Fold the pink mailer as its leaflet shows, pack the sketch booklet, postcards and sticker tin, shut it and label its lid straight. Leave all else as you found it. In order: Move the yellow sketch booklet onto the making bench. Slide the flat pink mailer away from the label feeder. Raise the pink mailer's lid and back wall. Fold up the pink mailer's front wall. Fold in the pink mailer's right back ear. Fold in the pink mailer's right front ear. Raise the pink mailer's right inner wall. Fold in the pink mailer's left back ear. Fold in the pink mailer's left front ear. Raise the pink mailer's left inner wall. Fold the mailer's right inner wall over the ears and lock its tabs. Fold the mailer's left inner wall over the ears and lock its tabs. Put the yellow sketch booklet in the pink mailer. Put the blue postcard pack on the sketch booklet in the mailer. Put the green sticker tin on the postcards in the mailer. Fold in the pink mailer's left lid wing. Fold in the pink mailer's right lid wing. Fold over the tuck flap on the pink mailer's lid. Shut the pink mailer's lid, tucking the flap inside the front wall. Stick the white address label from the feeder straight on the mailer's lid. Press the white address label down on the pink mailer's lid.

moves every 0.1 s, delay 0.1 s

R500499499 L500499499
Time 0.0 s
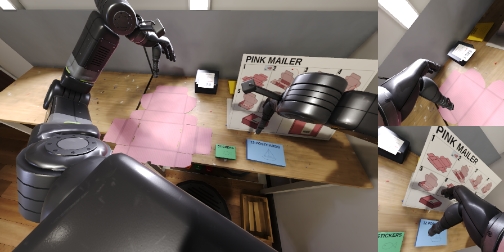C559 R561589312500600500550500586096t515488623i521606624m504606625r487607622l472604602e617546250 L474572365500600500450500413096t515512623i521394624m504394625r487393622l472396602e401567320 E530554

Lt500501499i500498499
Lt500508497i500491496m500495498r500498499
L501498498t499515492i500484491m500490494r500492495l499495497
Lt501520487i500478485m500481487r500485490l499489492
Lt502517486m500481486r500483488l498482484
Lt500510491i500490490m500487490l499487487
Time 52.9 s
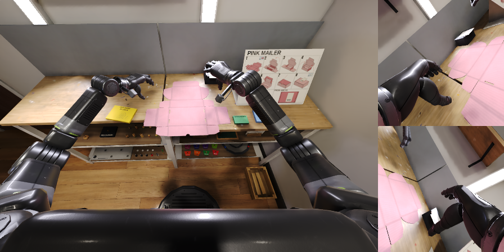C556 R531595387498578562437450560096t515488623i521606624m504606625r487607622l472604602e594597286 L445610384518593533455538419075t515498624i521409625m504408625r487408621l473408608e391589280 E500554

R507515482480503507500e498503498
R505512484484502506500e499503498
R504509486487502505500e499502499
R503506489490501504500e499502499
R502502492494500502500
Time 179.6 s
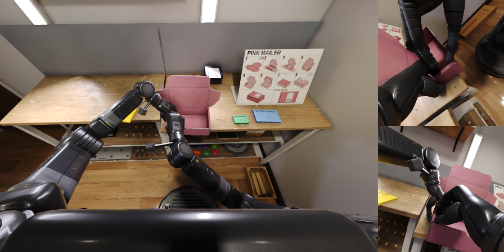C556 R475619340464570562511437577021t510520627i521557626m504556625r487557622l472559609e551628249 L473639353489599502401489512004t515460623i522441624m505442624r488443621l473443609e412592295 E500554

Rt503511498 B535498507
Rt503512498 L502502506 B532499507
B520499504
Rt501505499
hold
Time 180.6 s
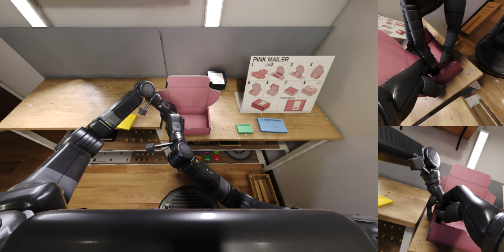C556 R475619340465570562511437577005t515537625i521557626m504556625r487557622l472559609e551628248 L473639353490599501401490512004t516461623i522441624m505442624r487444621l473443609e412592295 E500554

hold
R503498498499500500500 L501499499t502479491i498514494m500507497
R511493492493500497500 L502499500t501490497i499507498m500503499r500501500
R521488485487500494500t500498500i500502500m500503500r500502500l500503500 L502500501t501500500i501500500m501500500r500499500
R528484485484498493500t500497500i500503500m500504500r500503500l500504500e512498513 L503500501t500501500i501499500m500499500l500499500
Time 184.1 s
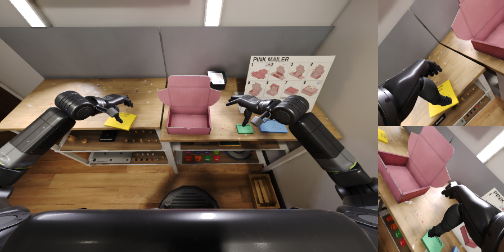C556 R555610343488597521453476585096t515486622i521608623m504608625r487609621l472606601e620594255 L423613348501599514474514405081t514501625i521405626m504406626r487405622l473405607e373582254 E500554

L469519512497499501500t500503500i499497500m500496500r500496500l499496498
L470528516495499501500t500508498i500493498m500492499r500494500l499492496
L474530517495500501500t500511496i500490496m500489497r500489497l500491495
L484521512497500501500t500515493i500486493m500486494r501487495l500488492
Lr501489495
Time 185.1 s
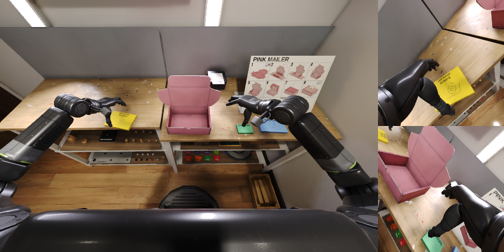C556 R555611343488597521453476585096t515486622i521608623m504608625r487609621l472607601e620594255 L407626356498600508476507403096t516522618i521385619m504384620r487384616l473390599e374583256 E500554

R499499499 L500498499
hold
hold
hold
L498512505497500501500t500497501i500503502m500502502r500504502l499500500
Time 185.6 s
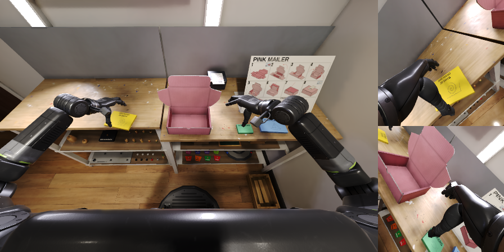C556 R555611343488597521453476585096t515486622i521608623m504608625r487609621l472607601e620594255 L407626355498600508476507403096t515521618i521385619m504384620r487384616l473390598e374583255 E500554

L496525509495500501500i500502501m500501500
L496531507496500501500t500492503i500505502m500502501
L498528503t500497502i500505503m500505503r500504502l499501500
L500522500m500504503r500505503l500505503
L500515500t500499502i500504503m500505503l500506504
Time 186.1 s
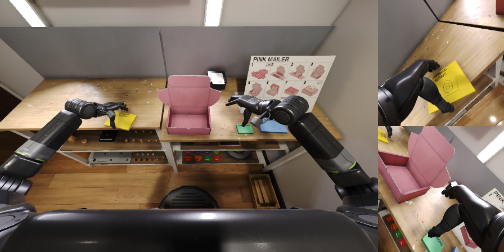C556 R555611343488597521453476585096t515486622i521608623m504608625r487609621l472607601e620594255 L405638357497600503476502403096t515516620i521390622m504388622r487389619l472394601e377587258 E500554

Lt500497502i500506503m500505503r500504502l500505503
L501502499t500495502i500506502m500505502r500505501l499505502
Lt500493502i500506502m500505501r500505501
L500500499499499500500t500499501i500499500m500506500r500505500l500502501
Li500499500r500505500l500496498
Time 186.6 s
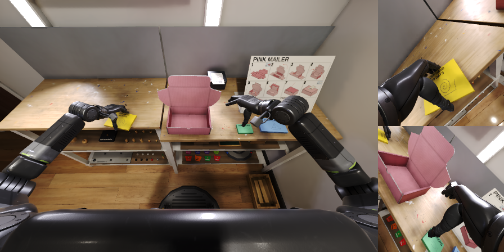C556 R555611343488597521453476585096t515486622i521608623m504608625r487609621l472607601e620594255 L405641358497600503477503403096t515515622i521395624m504395625r487396622l472403606e378589258 E500554

Lm500505500r500499500l500501501
Lm500506501r500499500l500501500
Lm500501501l500497499
Lt500491503i500503501m500503501r500501500l500499499
Lt500485504i500507502m500505501r500502501
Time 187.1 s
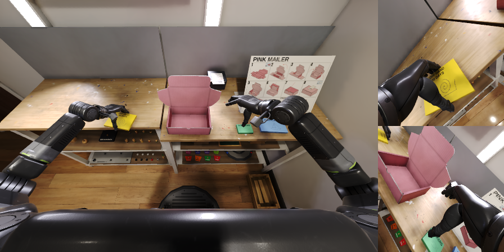C556 R555611343488597521453476585096t515486622i521608623m504608625r487609621l472607601e620594255 L405641358497600503477502403096t515515622i521394624m504397625r487396621l473403606e378589258 E500554

Lt500480505i500509503m500507501r500503501
hold
Lt500482504m500508501
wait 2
L500494500
L500486499
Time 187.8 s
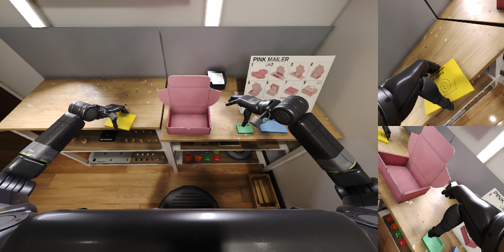C556 R555611343488597521453476585096t515486622i521608623m504608625r487609621l472607601e620594255 L405640358497600502477502403096t515513623i521395624m504397625r487396622l473404607e378589259 E500554

L502474498503500500500
L504465495505500499500
L509457490506499499500
L514455487507498498500
L522463487507497498500
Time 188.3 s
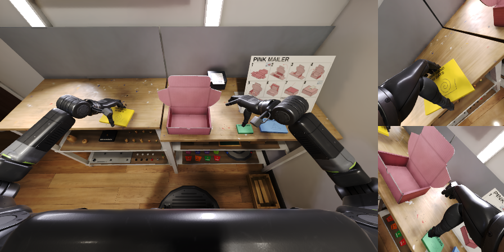C556 R555611343488597521453476585096t515486622i521608623m504608625r487609621l472607601e620594255 L408625355498600509478508403096t516513623i521395625m504397625r487397622l473404607e374584255 E500554

R501500499 L528475489506496499500t499483503i500509502m501507500
L536487492504495499500
L542493494503495499500
L548496496503495499500
L553496496503495499500
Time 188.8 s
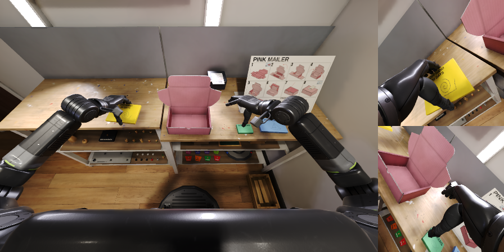C556 R555611343488597521453476585096t515486622i521608623m504608625r487609621l472607601e620594255 L424616351499598518486517403096t516513622i521396625m504397625r487397622l473404607e375586255 E500554

L557497497502494498500
L559498497502495498500
R500499500 L561498497502495499500e542527530
L561498497503496499500
L560498498503497499500
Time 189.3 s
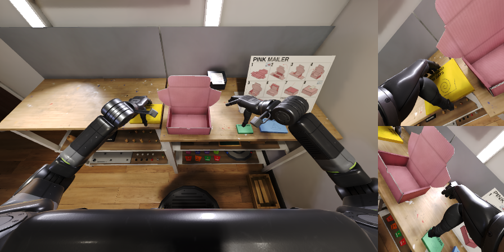C556 R555611343488597521453476585096t515486622i521608623m504608625r487609621l472607601e620594255 L450615349500598521495521402096t516513622i521396624m504397625r487397622l473404607e392602267 E500554

L558499498503498499500
L555499499503499500500
L553500499504499500500
L553500500506500500500e542508515
L553501501507500499500e540506513
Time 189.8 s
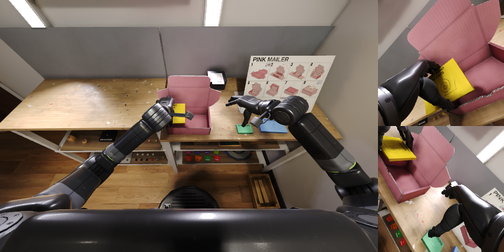C556 R555611343488597521453476585096t515486622i521608623m504608625r487609621l472607601e619594255 L479615349500596527499527404096t516513622i521396624m504397625r487397622l473404606e416611278 E500554

L546501502506500499500
L537502501505500500500
L521500501
hold
L499499500t498483504m500507501r501503501
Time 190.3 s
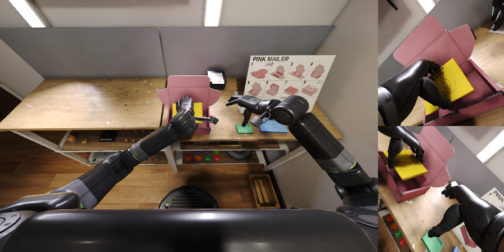C556 R555611343488597521453476585096t515486622i521608623m504608625r487609621l472607601e619594255 L500616350500593536499536407096t516513622i521396624m504397625r487397622l473404606e433613282 E500554

hold
L499499499
hold
Lr500502500
L498499499
hold
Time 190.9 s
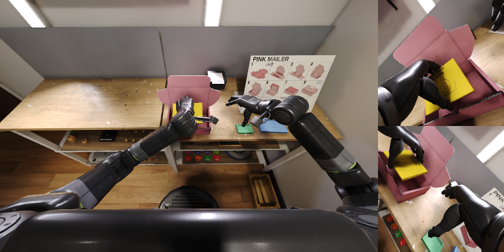C556 R555611343488597521453476585096t515486622i521608623m504608625r487609621l472607601e619594255 L500616350500593536499536407096t515513622i521396625m504397625r488397622l473403606e433613282 E500554

hold
hold
L501509503501501500500t500483504r500503501
L502520507
L501527506
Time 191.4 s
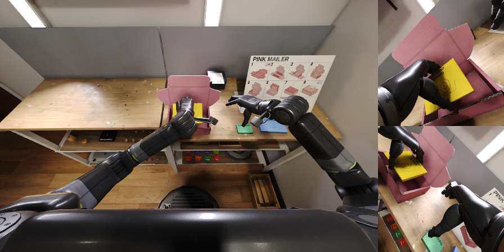C556 R555611343488597521453476585096t515486622i521608623m504608625r487609621l472607601e619594255 L501618351500593536498536407096t515514622i521396625m504397625r488397622l473403606e433613282 E500554

L499527504499500500500
L499526501497500500500e497502495
L499524500496500500500
L499519500495500499500
L499515499495500499500
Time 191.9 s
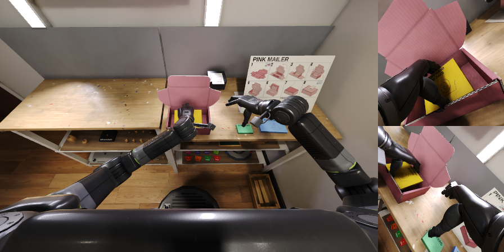C556 R555611343488597521453476585096t515486622i521608623m504608625r487609621l472607601e619594255 L501632352500595532498532405096t515514622i521396625m504397625r488397622l473403606e432615279 E500554

L499507499t501483504r500502500
L499502499
hold
hold
hold
R513499498500507499500 Lt500487503i500506502m500505500
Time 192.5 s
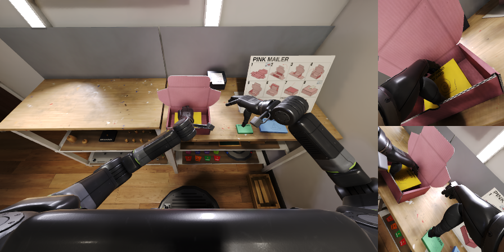C556 R555611343488597521453476585096t515486622i521608623m504608625r487609621l472607601e619594255 L501635352501596529498529404096t516514623i521396625m504397625r488397622l473403606e432616278 E500554

R528499496500514498500 Lt500496501i500502501m500502500r500501500l500499500
R539500494499519498500 Lt500501500i500499500m500499500r500499500
R542500494498520498500 Lt500501499r500498500
R545501496498521498500 Lt500502499i500499500m500498500r500497500l500498499
R546501497497520498500 L499497499t500500499m500499500r500499500l500499500
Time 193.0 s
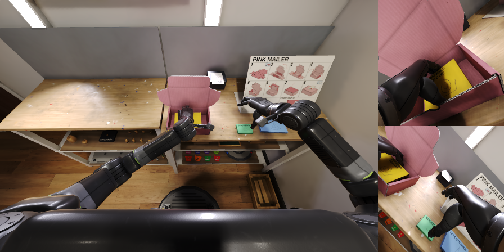C556 R569611341495597522473478594096t515486622i521608623m504608625r487609621l472607601e623591247 L501635352501596529498529404096t516515622i521395624m504396625r488396622l473402606e432616278 E500554

R546502498497518498500 L499491499502500500500
R545502498496516498500 L499482500504500500500t499498501i500501500l500496498
R543503498496512498500 L499470500t499499501i500502501m500501500r500503500l499497499
R541504500496509499500 L499461500t499493502i500504501m500502500r499500500l499495498e504491515
R539511504496505499500 L498459500t500486503i500505502m500504501r500499500e505489517
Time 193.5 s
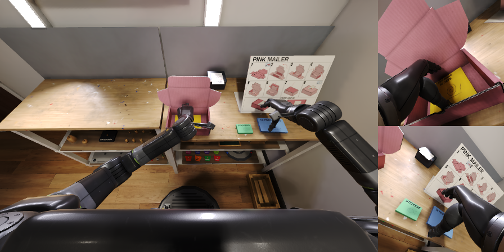C556 R593613339503599516501484599096t515486622i521608623m504608625r487609621l472607601e628585240 L501629352501595533498533406096t515513622i521399626m504396625r488395622l472399604e432615279 E500554

R536519509495502500500 L494464500499500500500e503490515
R531527515495500500500 L479474498497500500500t500504500i500495499m500497500e490492508
R526530518495500500500 L462482496495500500500
R514520512 L448489495493500500500m500496499
R504507504 L444492494493500500500t500500501i500499499m500502499r500503500l500501501
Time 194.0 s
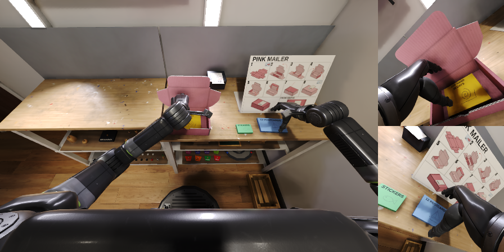C556 R609622343503600509506491599096t515486622i521608623m504608625r487609621l472607601e628583241 L495614351501595530498530405091t515505625i521401626m504398626r488394622l472398604e427610284 E500554

L452493495t500494502m500501500r500504500
L465493496498502500500t500488502i500502500m500501500r500506500l500502501
L474493498500504500500t500495500m500504500r500503500l500502501
L478494499500506501500i500501499r500505500e474491492
L480496499501509500500t500501499i500502498m500505500r500505500e472490490
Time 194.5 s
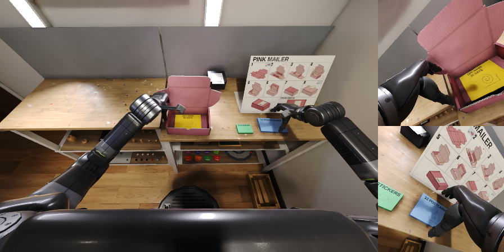C556 R612625345504600507506493600096t515486622i521608623m504608625r487609621l472607601e628584242 L472609349501597523496523403085t515500626i521404627m504398625r488400622l472400605e412608279 E500554

L482496498502511500500t500497500i500502498m500505500r500505500l500503502
L483497497502514499500t500495500i500502498m500505500r500505500l500507503
R499498500 L484496497503516499500t500493500i500506499m500507500r500505500l500509504
L483497496503517499500t500496500i500504500r500505500l500505502
L483497496503519499500t500495500i500504500m500507500r500505500l500506501
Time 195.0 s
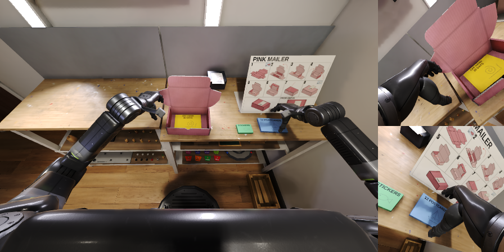C556 R612625345504600507506493600096t515486622i521608623m504608625r487609621l472607601e628584242 L464608348507597525476526407075t515497625i521409626m504406625r488408622l473409608e397603272 E500554

L484498496503520498500i500504500r500505500l500504500
L484499497503520498500t500494500i500507500m500507500r500507500l500504500
L483499497503520498500t500491500i500504500l500504500
L483500498503520497500t500494500i500506500m500507500r500507500l500505500
L484500499503520496500t500492500i500505500
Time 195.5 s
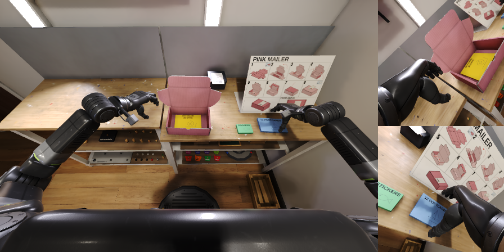C556 R612625345504600507506493600096t515486622i521608623m504608625r487609621l472607601e628584242 L456607347517595526446532422058t515490625i521418626m504416625r488416622l473415609e381592263 E500554

L485501500503520497500i500505500m500507500r500505500l500504500
L486501502503519497500t500497500i500505500r500505500l500504500
L487501503503518496500t500497500i500505500m500505500r500505500l500505500
L489501503502516496500t500500499i500501500m499500500r500505500
L492502503502513497500t500494499i500503500m500501500r500503500
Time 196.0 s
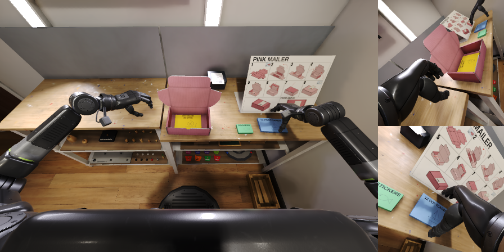C556 R612625345504600507506493600096t515486622i521608623m504608625r487609621l472607601e628584242 L449607347531592523426539445043t515482625i521425626m504424625r488424622l473423609e375584260 E500554

L496501502501508498500t500498500m500502500
Lt500497500m500501500
Lt500491499i500506499m500504500
Lt499500500i501500500m500501500
Lt500502500m500501500
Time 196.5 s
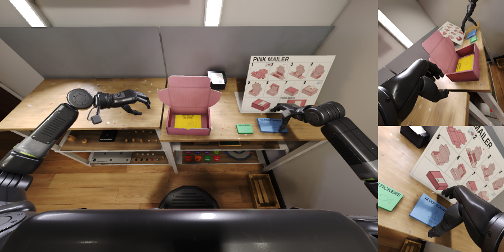C556 R612625345504600507506493600096t515486622i521608623m504608625r487609621l472607601e628584242 L447608348537591520421542456035t515477624i521429625m504426625r488427622l473425609e377586261 E500554

Li500497500
hold
hold
L500500500
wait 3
R502512505497500500500t500502501i500498501m500499500r500496501l500497502
